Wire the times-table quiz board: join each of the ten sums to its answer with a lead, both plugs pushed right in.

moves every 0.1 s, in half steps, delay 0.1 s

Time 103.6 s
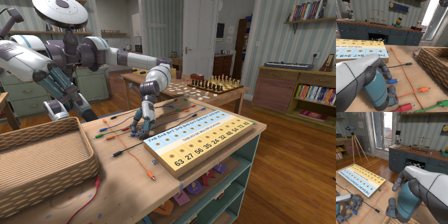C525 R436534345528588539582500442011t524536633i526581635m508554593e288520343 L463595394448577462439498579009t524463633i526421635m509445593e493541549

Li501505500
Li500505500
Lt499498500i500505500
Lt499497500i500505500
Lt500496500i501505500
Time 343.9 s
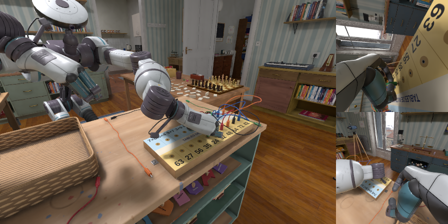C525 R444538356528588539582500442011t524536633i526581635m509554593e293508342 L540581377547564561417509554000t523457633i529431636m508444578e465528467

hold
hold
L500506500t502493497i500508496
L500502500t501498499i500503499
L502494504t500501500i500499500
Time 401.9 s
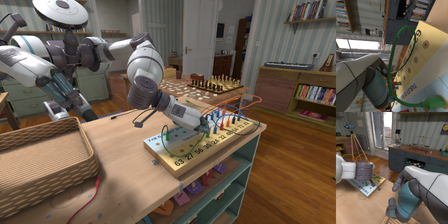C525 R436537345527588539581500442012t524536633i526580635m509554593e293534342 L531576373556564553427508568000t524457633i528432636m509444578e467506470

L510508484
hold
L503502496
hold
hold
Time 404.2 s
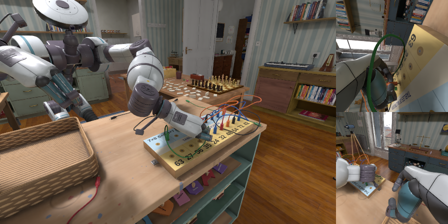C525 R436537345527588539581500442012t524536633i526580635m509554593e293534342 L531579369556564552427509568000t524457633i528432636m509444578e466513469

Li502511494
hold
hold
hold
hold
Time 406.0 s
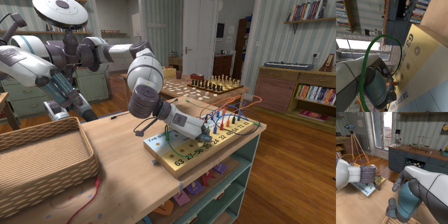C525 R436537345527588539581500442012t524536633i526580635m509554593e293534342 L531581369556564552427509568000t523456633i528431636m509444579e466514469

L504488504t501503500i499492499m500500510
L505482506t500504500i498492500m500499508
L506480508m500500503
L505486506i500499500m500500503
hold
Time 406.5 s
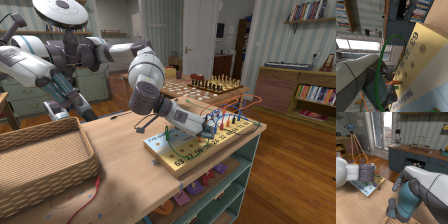C525 R436537345527588539581500442012t524536633i526580635m509554593e293534342 L532578371556564552427509568005t524460633i526423635m509445591e468512470

L499500498m500500501
Lt500499500
hold
hold
hold
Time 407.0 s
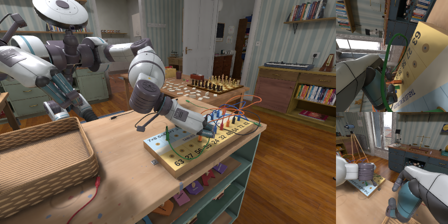C525 R436537345527588539581500442012t524536633i526580635m509554593e293534342 L532577371556564552427509568005t524460633i527423635m509445593e468512470

hold
Lt500498500i500503500
L500502500t500496500i500505500
Lt500496500
Lt500496500i501505500
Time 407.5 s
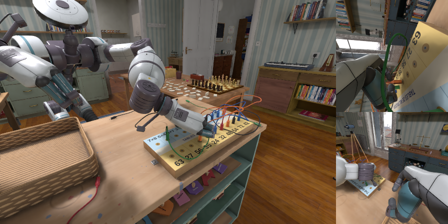C525 R436537345527588539581500442012t524536633i526580635m509554593e293534342 L532577371556564552427509568001t524457633i527427635m509445593e468512470

Lt500497500i501505500
Lt500497500i501505500
Lt500500499i500501499
Lt501494497i501506497m500500498
Lt502489494i502511494m500501496
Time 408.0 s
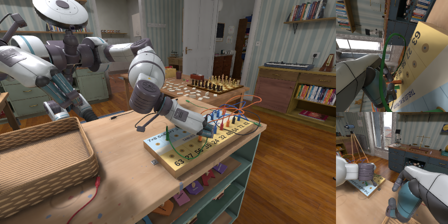C525 R436537345527588539581500442012t524536633i526580635m509554593e293534342 L532577371556564552427509568000t524455633i527430636m509445593e468512470

Lt502486493i502513493
Lm500500496
L500502500m500500496
L500504500t502486493i502512493m500500496
L501508502i503513493m500500496
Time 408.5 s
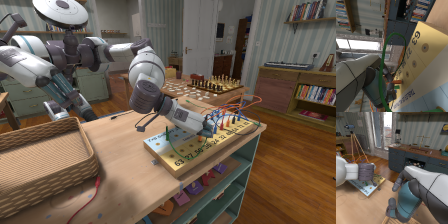C525 R436537345527588539581500442012t524536633i526580635m509554593e294534342 L532577371556564552427509568000t524454633i527432635m509446587e468512470

L501514502t503485493m500500496
L501522502m500500496
L498532501i499514492m500500496e496510493
L496538502
L496542502m500499498
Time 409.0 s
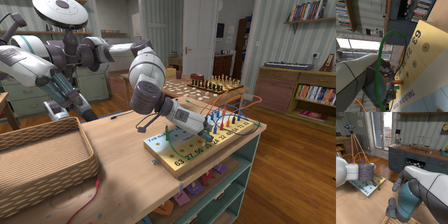C525 R436537345527588539581500442012t524536633i526580635m509554593e293534342 L533578371557564552427510568000t523453633i534431636m509446581e467513470

hold
hold
hold
hold
hold
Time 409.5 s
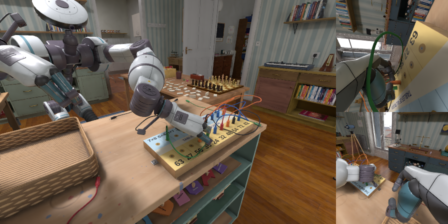C525 R436537345527588539581500442012t524536633i526580635m509554593e293534342 L533580371557565551427511568000t521453632i535431636m509445579e467513470

hold
hold
hold
Re495482498
Re490468498
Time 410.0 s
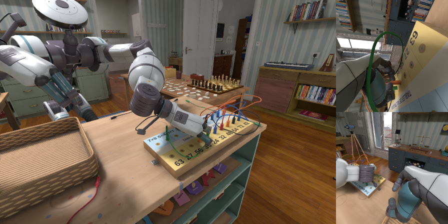C525 R436537345527588539581500442012t524536633i526580635m509554593e293533342 L533580371557565551427511568000t521453632i535431636m509445579e467513470

Re486460498
Re488464499
Re487464500
Re491466500
Re489470501
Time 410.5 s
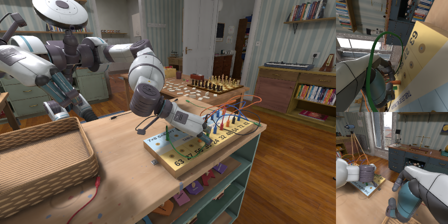C525 R436537345527588539581500442012t524536633i526580635m509554593e290524342 L533580371557565551427511568000t520453632i535431636m509445579e467513470

R505504497e496468500
Re494464501
Re492466502
Re492472502
Re492474502
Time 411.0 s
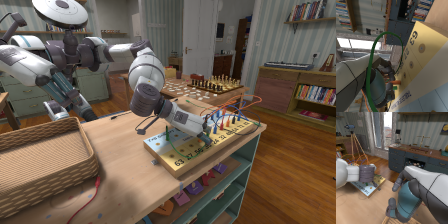C525 R436537345527588539581500442012t524536633i526580635m509554593e288517343 L533580371557565551427511568000t520453632i535431636m509445579e467513470

Re496470502
Re497468504
Re496474502
Re495470503 Le499510498
Re495466503 Le500508500
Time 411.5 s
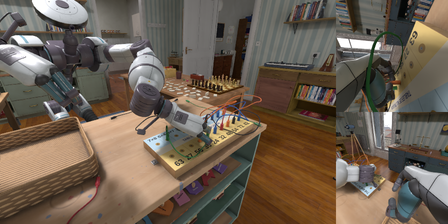C525 R436537345527588539581501442012t524536633i526580635m509554593e286510343 L533580370557565551427511568000t520453632i535431636m509445579e467513470

Re496472504
Re496470504
Re496470504
Re500470504
R504502498e500472504
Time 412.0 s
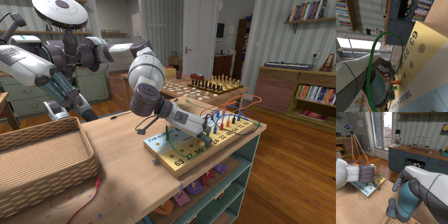C525 R436537345527588539581500442012t524536633i526580635m509554593e285502344 L533580371557565551427511568000t520453632i535431636m509445579e467513470

Re500472504
hold
R503504496
hold
hold
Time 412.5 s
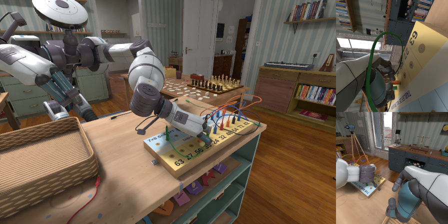C525 R436537345527588539581501442012t524536633i526580635m509554593e285499345 L533580370557565551427511568000t520452632i535431636m509445579e467513470

hold
L499522503t506487494m500499499
L501514502t505493496i495509494m500500503
L501506502t504503500i493498498m500501508
L501500502t502510501i493490499m500501509
L501498502t503511502i497488501m500500508
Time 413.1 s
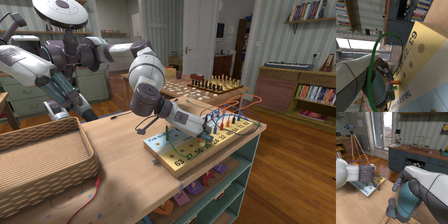C525 R436537345527588539581501442012t524536633i526580635m509554593e285499345 L532580371556564552427509568000t521456632i528429634m509446586e467512470

L499496498t504511502i497489501m500500508
L494484492t502505501i498496501m500500507
R501502502 L487468487t501501500m500500506
R509504518 L484444486i500501500m500500502
R516506537e515512495 L487424491m500500499
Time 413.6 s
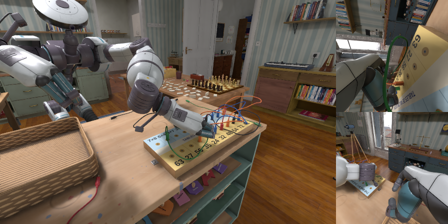C525 R437537346527588539581501442012t524536633i526580635m509554593e285499345 L530574369556564552427509568012t524465633i526419636m509446595e466510469

R526510561502498499500e523508493 L495402507497500504500e509440518
R533514580e530498494 L501392529492498511500e525426550
R544514599504498498500e542482495 L505400569483498520500e553426599
R551516616 L507426604474496529500e578442640
R554520623504500498500 L510448629469496531500e586458674
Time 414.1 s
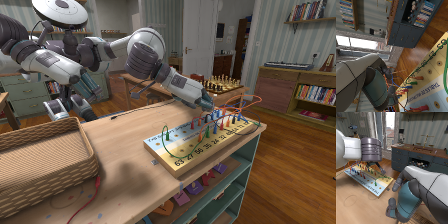C525 R445540366527587541582501443012t524536633i526580635m509554593e294497343 L530551379549575545426508567011t524464633i526419635m509446593e476494486

R556520626504500498500 L508464634466496535500e577476683
R553522625505498497500 L506476638466496535500
R554518627 L507478640466494535500
R555522629505498497500e599486502 L508486646466494535500e538524693
R559520632e608482507 L508488648466494535500e523528694
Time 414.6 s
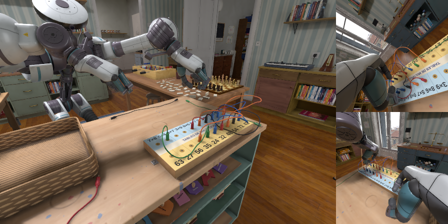C525 R459545398529585544583502444012t524536633i526580635m509554593e316493342 L530544412524595521422506562011t524464633i526419635m509446593e491493533

R557522633504500498500e613486511 L508490648464494536500e510536696
R556520631504500496500e618492517 L506490647464494536500e492544691
R555522629e621498523 L506494647464494536500e481548688
R557520628504498496500e624502530 L505492645463494534500e466548684
R558520630505498497500e628508537 L507494644462494532500e449550677
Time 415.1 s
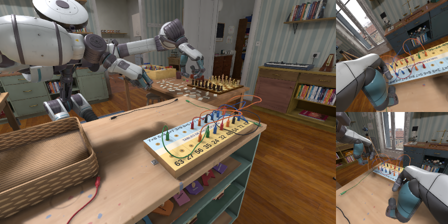C525 R473550431530583547583502444012t524536633i526580635m509554593e346491347 L531541446497600491418503557011t524464633i526419635m509446593e489503579

R556520631e626512542 L506492642462494532500e437546665
R556522631504500498500e629516552 L506494629465494528500e434538642
R555524629504498496500e625518559 L505494609470496524500e460520578
R556528626504498496500e621524565 L503496583477496520500
R555536625505500497500e619534573 L502498562483498515500
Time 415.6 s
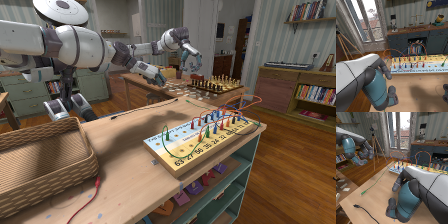C525 R488556463531580551584502446012t524536633i526580635m509554593e377495361 L531539474477591464416500554011t524464633i526419635m509446593e475511612

R556544622505500497500e613540576 L501500538488498508500e471512537
R555552620e607550581 L501500515
R551572608503498496500e594564576
R552582597504500496500e580572572
R540590572504500496500e561576559
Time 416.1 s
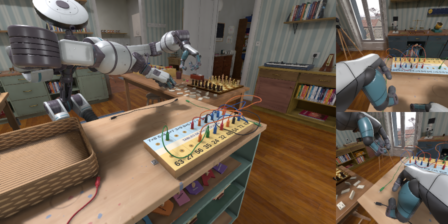C525 R502570492532578554584503446012t524536633i526580635m509554593e403507380 L531539479475588459415500553011t524464633i526419635m509446593e472512617

R528590547e541576542
R520574522e520562523
R513560509502500499500e512548514
R506538504
hold
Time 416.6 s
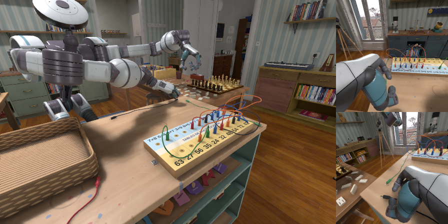C525 R506587499532577555585503447012t524536633i526580635m509554593e409521387 L531539479474588460415499553011t524464633i526419635m509446593e472513616

hold
hold
hold
R515512508 L500500500
R529524517499500498500
R531532522e520524530
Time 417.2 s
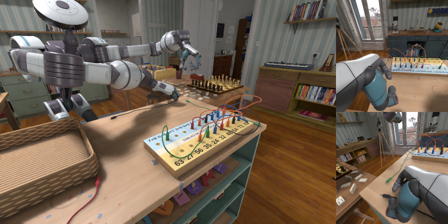C525 R508589500533577555585503447012t524536633i526580635m509554593e411524389 L531539479475588460415500553011t524464633i526419635m509446593e472513616

R522530518e514518524
R512524512e511514517
R506520508
R503510505
hold
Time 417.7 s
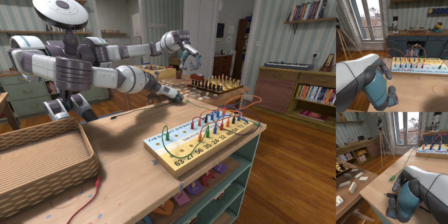C525 R512595504533577555585502447011t524536633i526580635m509554593e413527393 L531539479474588460415500553011t524464633i526419635m509446593e472513616

R500502500
hold
hold
hold
Rt500502500i501497500
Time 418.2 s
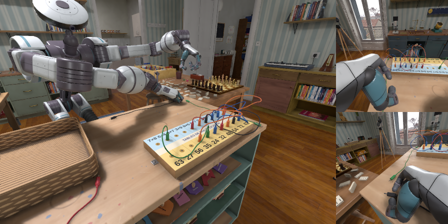C525 R512595504533577555585502447011t524536633i526580635m509554593e413527393 L531539479474588460415500553011t524464633i526419635m509446593e472513616

Rt500504500i501495500
hold
Ri500495500
Rt499502500i500495500
Rt499502500i500495500
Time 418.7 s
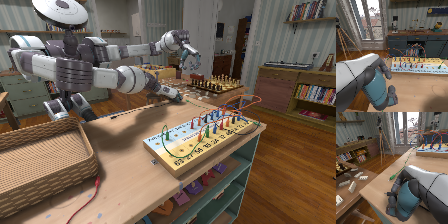C525 R512595504533577555585502447004t525540633i527574635m509554593e413527393 L531539479474588460415500553011t524464633i526419635m509446593e472513616

Rt499503500i500495500
Rt500504500i501495500
Ri501495500
Rt500502499i501498499
Rt500506498i501494497m500500497
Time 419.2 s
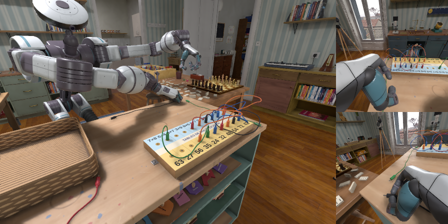C525 R512595503533577555585502447000t525542634i528569636m509554593e413527393 L531539479474588460415500553011t524464633i526419635m509446593e472513616

Rt500510496i501491495m500499496
hold
Rt501511496i502490495m500500496
Rt501510495m500500496
Rm500500496
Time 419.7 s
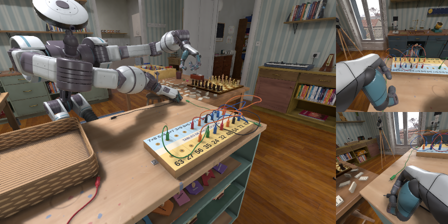C525 R512595504533577555585502447000t525543633i528568636m509554587e413527393 L531539479474588460415500553011t524464633i526419635m509446593e472513616

Rm500500496
hold
Rm500500496
hold
Rm500501497
hold
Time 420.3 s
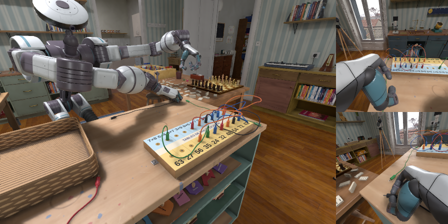C525 R512595504533577555585502447000t525543633i528568636m509554580e413527393 L531539479474588460415500553011t524464633i526419635m509446593e472513616

hold
Rm500501498
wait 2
R500482496
R501460488e496468491
R503436474496500502500e488440481
R501426457489498505500t501507497i501493496e485418478
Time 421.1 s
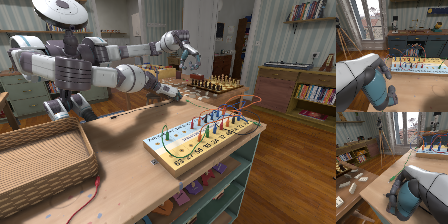C525 R513590502533577555584502446000t525543633i528568636m509555578e412522391 L531539479474588460415500553011t524464633i526419635m509446593e472513616

R503424434481496512500t501506497i501494496e479394475
R504430413474494515500t500505498i500495497e477386480
R506438399470494517500t501506497i501494496e471386481
R506446394468494516500t501507497i501493496e470402484
R506456390468494516500t501508496i501492496e469418486
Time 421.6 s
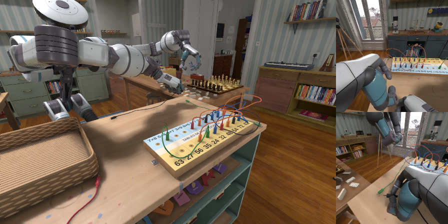C525 R513574482523589540586500449000t524542633i528568635m509555578e406496386 L531539479474588460415500553011t524464633i526419635m509446593e472513616

R504462391468494516500t501510496i501491496e471428490
R504470386468496516500t501508496i501493496e471436492
R505470388470496515500t502509496i502492496e475446495
R507472387470494515500t502510495i502491495e478454495
R505474388468494516500e481460498
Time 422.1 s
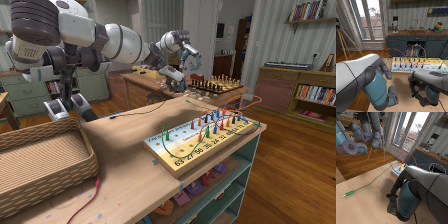C525 R513566453510598516589499454000t524542633i528568636m509555578e399481383 L531539479474588460415500553011t524464633i526419635m509446593e472513616

R506472390467496514500e482470495
R506474390467496514500e487498487
R508474389468496512500e488504486
R507476387468496512500e490492494
R507472387466496512500e490476503
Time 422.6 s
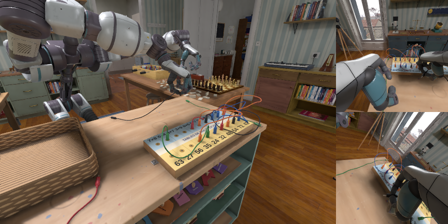C525 R514560424498599489591497458000t524542633i528568636m509555578e395478381 L531539479474588460415500553011t524464633i526419635m509446593e472513617

R507470392466496512500e495492498
R507474392466496512500e492510488
R505476388468496512500e495510489
R500478386467496510500e490492494
R487480388467498510500e487480495
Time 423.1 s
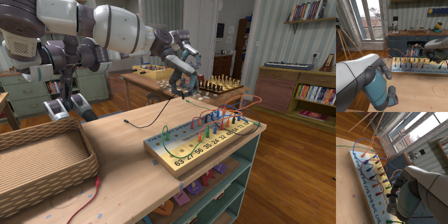C525 R516552395489592462593496463000t524542633i528568636m509555578e393478379 L531539479474588460415500553011t524464633i526419635m509446593e472513617

R468490395465498511500e476480487
R452498399465496511500t502509496i501492496
R433514410465496511500t502510495i501491495e453510454
R422528423467496510500t502507497i501494497
R418552442469498509500t501506497i501495497e455534449
